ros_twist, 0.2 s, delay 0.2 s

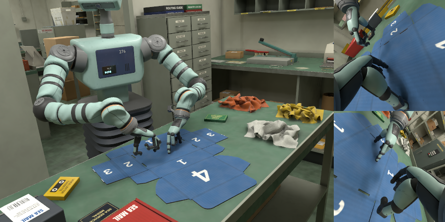R 544 -102 55, 11 0 -99, 22 98 2, 25, tips 13 13 91, 13 65 92, 5 36 62. L 477 50 11, 0 -1 -100, -51 86 -1, 61, tips 12 11 102, 13 -88 104, 5 -36 62. Base. Camera 1354 -488 510, -82 48 -32, 52 85 -7

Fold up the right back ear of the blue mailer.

right_twist: {linear: {x: 0.127, y: -0.088, z: 0.085}, angular: {x: 0.33, y: -0.27, z: 0.06}}
right_gripper: {position: 0.025}
right_thumb: {thumb_x: 0.000, thumb_y: 0.000, thumb_z: 0.000}
right_index: {index_x: 0.000, index_y: 0.000, index_z: 0.000}
right_middle: {middle_x: 0.000, middle_y: 0.000, middle_z: 0.000}
left_twist: {linear: {x: 0.000, y: 0.000, z: 0.000}, angular: {x: 0.00, y: 0.00, z: 0.00}}
left_gripper: {position: 0.046}
left_thumb: {thumb_x: 0.000, thumb_y: 0.000, thumb_z: 0.000}
left_index: {index_x: 0.000, index_y: 0.000, index_z: 0.000}
left_middle: {middle_x: 0.000, middle_y: 0.000, middle_z: 0.000}
cmd_vel: {linear: {x: 0.000, y: 0.000}, angular: {z: 0.00}}
